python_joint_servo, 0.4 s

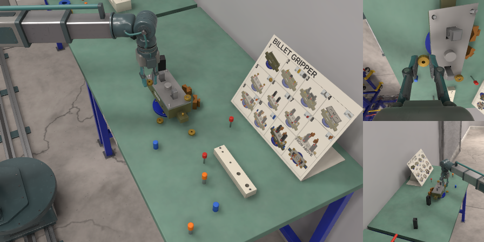R joints 31 93 118 119 0 -94 -115, 648 -353 143, -1 0 -100, 99 -10 -1, 23. Torso joints 678. Base. Camera 273 -1321 1027, 32 61 -73, 89 -46 0
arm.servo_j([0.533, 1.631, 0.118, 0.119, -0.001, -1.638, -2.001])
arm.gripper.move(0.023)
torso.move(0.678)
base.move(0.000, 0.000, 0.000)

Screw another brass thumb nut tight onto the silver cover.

arm.servo_j([0.444, 1.652, 0.116, 0.117, 0.003, -1.656, -2.695])
arm.gripper.move(0.014)
